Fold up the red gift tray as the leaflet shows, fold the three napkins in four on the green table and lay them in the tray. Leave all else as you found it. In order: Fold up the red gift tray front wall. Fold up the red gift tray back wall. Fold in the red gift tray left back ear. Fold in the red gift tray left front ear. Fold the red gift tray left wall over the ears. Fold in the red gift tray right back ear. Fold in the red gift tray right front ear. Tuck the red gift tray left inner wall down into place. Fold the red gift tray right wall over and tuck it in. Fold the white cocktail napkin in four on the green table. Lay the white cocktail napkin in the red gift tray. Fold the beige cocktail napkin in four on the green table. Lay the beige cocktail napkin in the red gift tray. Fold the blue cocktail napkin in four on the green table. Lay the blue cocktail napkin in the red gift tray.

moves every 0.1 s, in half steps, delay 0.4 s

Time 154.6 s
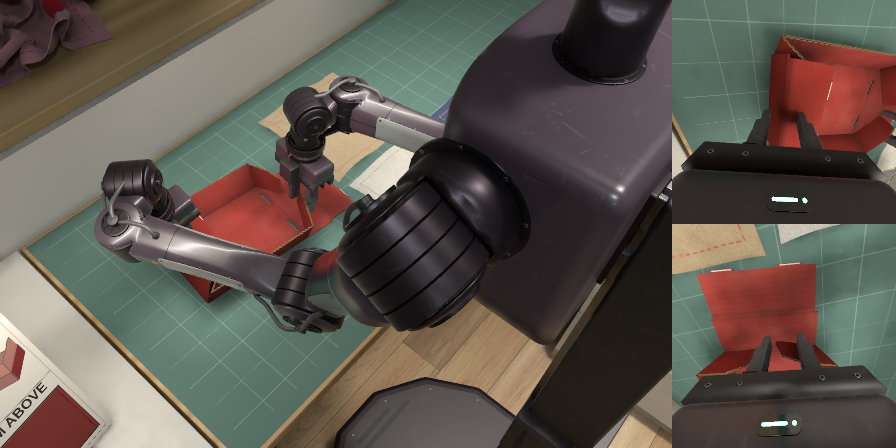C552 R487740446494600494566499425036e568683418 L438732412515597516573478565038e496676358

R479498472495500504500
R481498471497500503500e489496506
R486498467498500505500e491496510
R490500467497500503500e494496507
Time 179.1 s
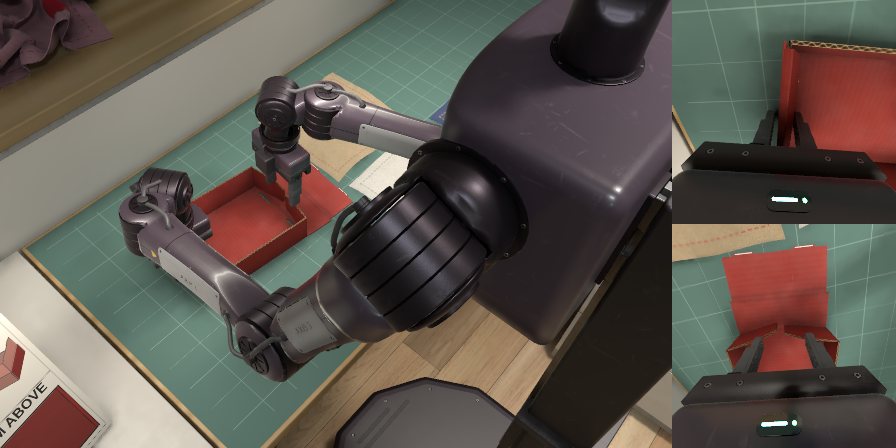C552 R479733448499600500565500424060e565681419 L436746410499600499576501565027e487678344

L502474499500500500497
L502478499500500500508
hold
hold
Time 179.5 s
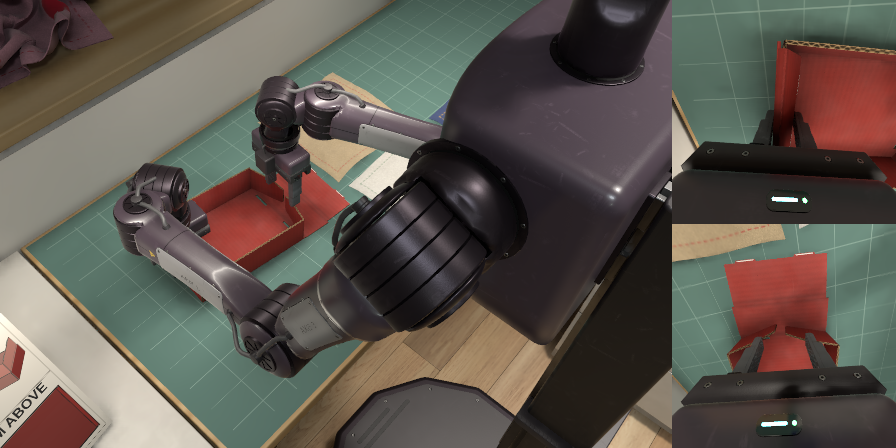C552 R479733448500600500565500424060e565681418 L436741410499600500576501565027e489679346

hold
hold
L502496499
hold
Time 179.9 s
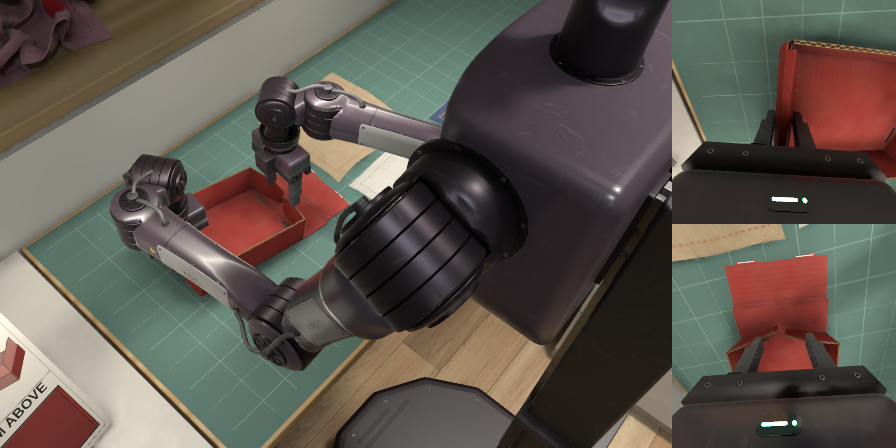C552 R479733448500600500565500424061e565681418 L436738410499600500576501565026e490679347

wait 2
L502500499503500501500
L502504499504500505500
L502508499507500506500
L502510499508500505500
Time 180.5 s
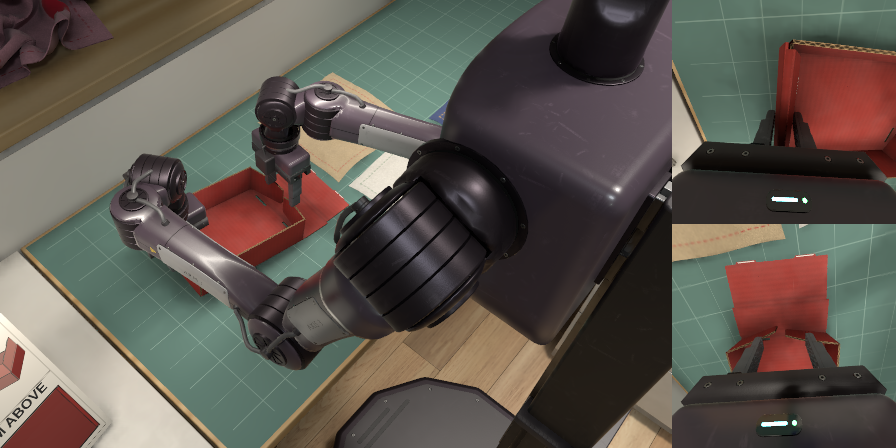C552 R479733448500600500565500424061e565681418 L436738410499600500576501565026e490679347

L502510499508500505500
L502508499507500506500
L502508499509500507500
L503508501510500509500
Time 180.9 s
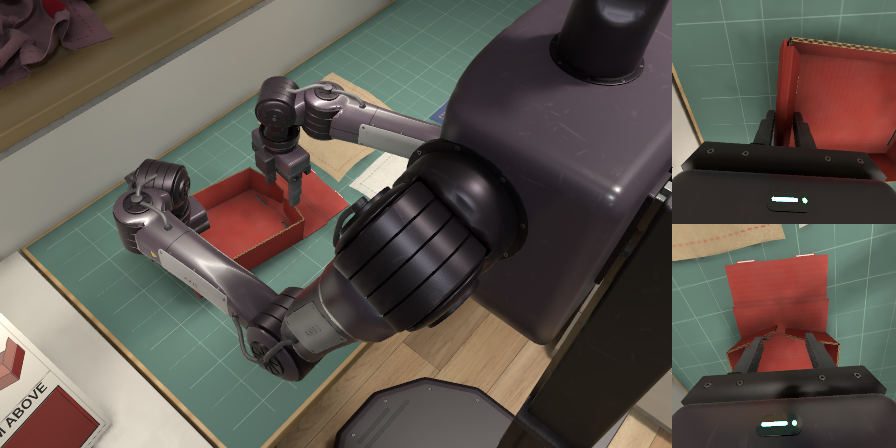C552 R479733448499600500565500424061e565681418 L436740410496600504576500565026e490680343

L502508499510500509500
L503508501512500510500
L501506502514500510500
R504504499 L501504502514500510500
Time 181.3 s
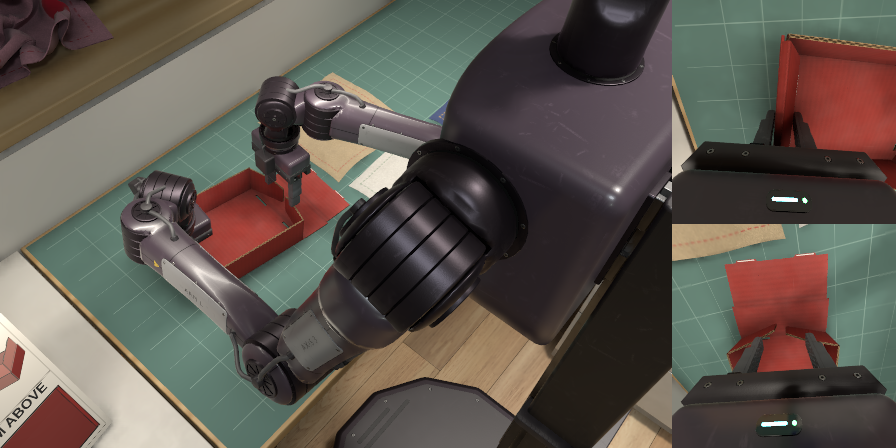C552 R479733448499600500565500424061e565681418 L436742410491599510576500565026e489681337

L503504501512500510500
R504506499 L503502501510500509500
R504508499
L503498501503500501500
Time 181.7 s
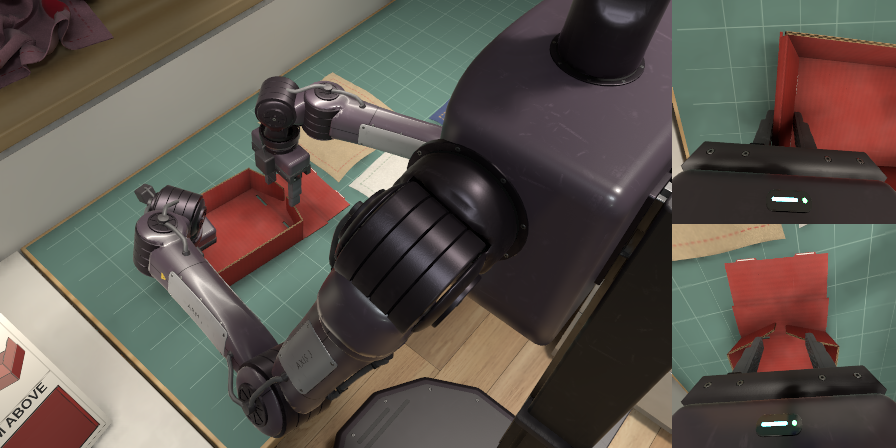C552 R479733447499600500565500424060e565681418 L435744410484597519576500565026e488681328

hold
hold
L501498502501500502500
L500498504501500504500
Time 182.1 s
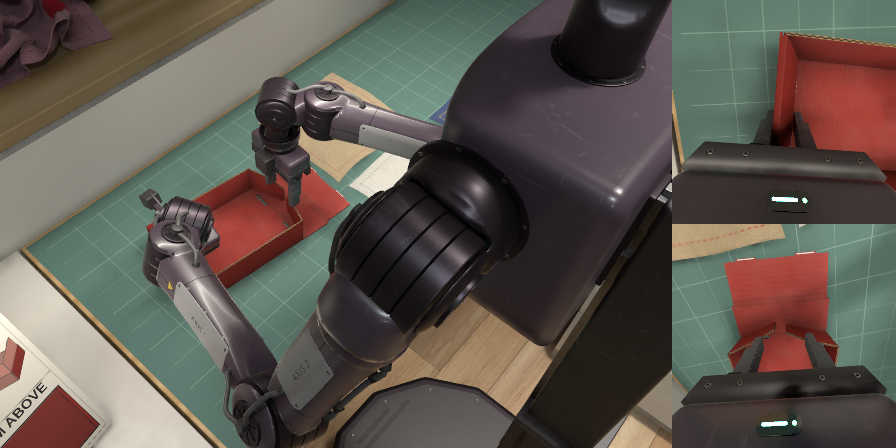C552 R479733447499600500565500424060e565681419 L436744410479595525576500565026e487680321

L496498506504500505497
L493498509506500504508
L491498510506498504500
L491496510507498506500
L491496510505500507506
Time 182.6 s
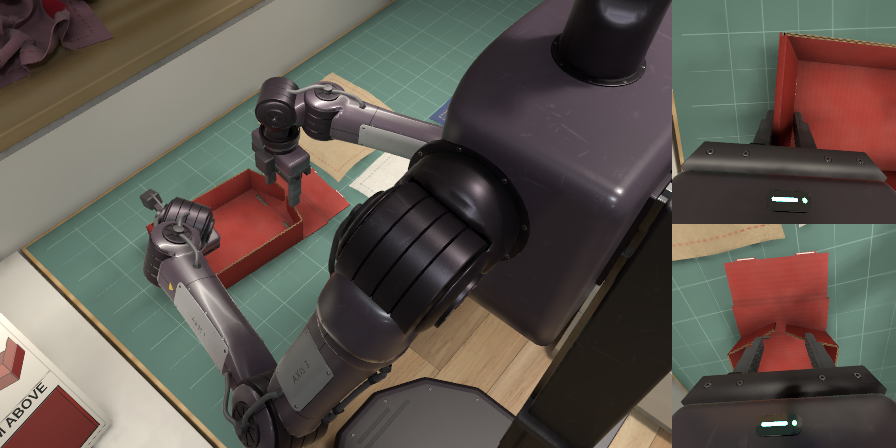C552 R479733447499600500565500424059e564681419 L435744411478594526576500565026e486680320

L493498509505500507508
L492498507507500506504
L490496508506500504500
L491496510504500505500
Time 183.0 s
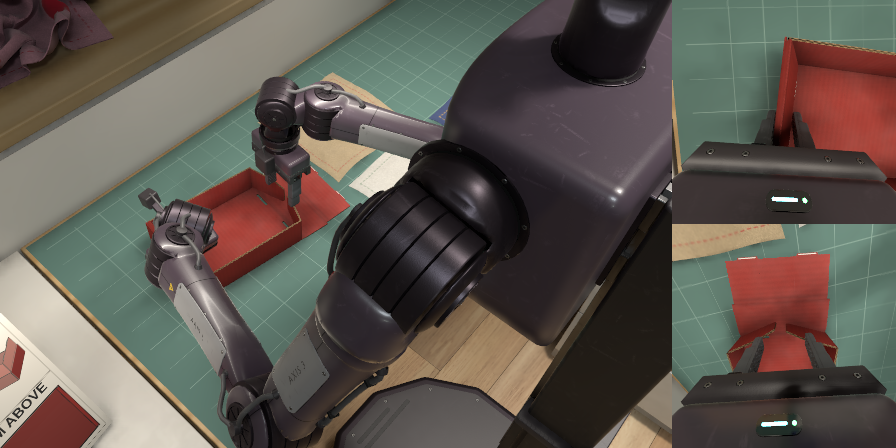C552 R479733447499600500565500424060e564681419 L433744413474592530576500565025e485679318

L493494509507500506505
L492494507507500506506
L493494505507500506490
L492494503507498508493
